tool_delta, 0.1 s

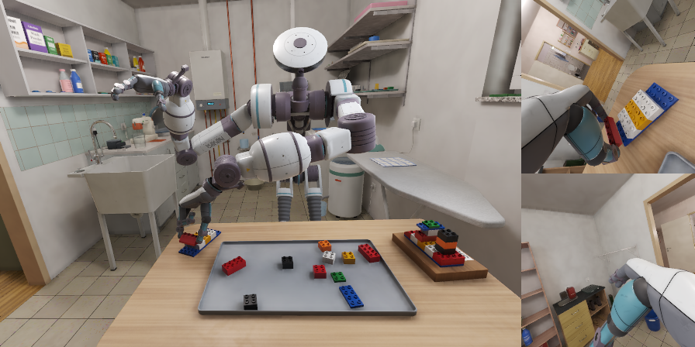R -403 -12 862, 10 54 -84, -85 -39 -36, 119, tips 21 -14 152, 30 130 154, 6 130 155. L -252 416 705, -19 91 -37, 90 2 -43, 37, tips 21 -18 153, 21 -95 154, 9 -55 79. Camera 482, -1 29 96, 100 5 0

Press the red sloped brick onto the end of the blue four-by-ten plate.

R500500500500500500500t500500500 L497489506500499500485t502466493i505533492m500500500
